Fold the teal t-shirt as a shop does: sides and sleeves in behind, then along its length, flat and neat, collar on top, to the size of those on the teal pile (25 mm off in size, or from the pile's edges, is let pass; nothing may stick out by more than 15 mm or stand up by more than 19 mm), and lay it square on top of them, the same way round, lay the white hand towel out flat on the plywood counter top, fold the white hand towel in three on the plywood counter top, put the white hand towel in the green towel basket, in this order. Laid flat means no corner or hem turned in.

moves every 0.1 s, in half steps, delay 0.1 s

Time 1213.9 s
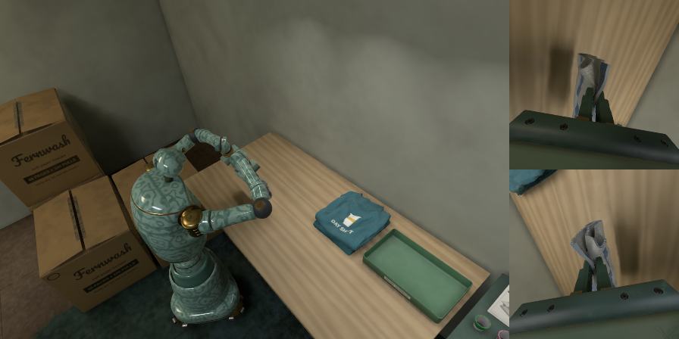C542 R461796545530593521424537446009e469765468 L435796582530593521576463554007e372764622

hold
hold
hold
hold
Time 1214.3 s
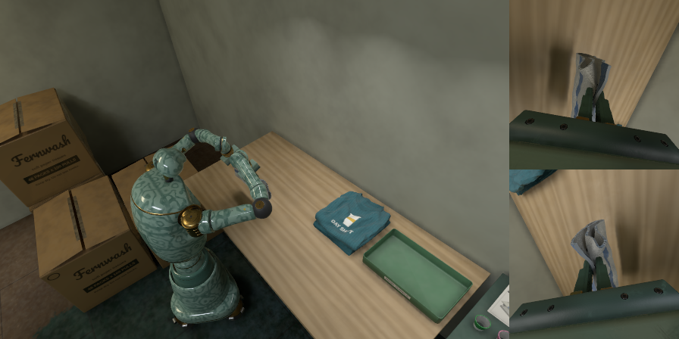C542 R461796545530593521424537446009e469765468 L435796582530593521576463554007e372764622

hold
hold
B500499500
B500496500
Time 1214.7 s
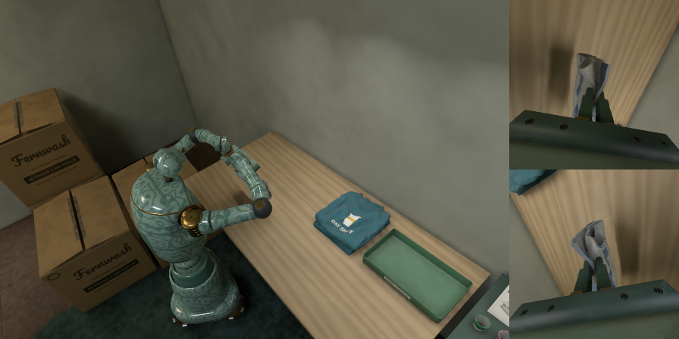C542 R461796545530593521424537446009e469765468 L435796582530593521576463554007e372764622

B501491500
B502486500
L501498497 B502482500
B503477500
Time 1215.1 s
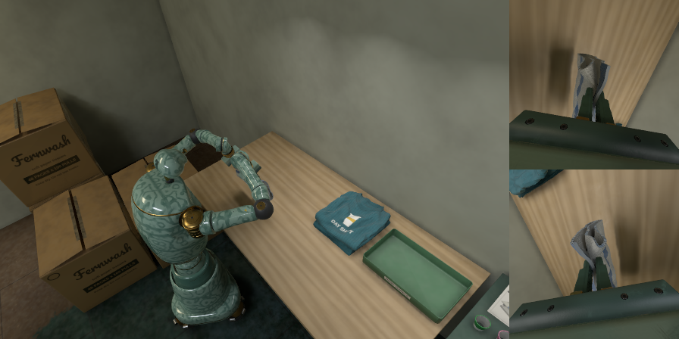C542 R465796542530593521424537446009e473765464 L438796579530593521576463554007e376764618

B503472500
B504468501
B504464501
B505460500
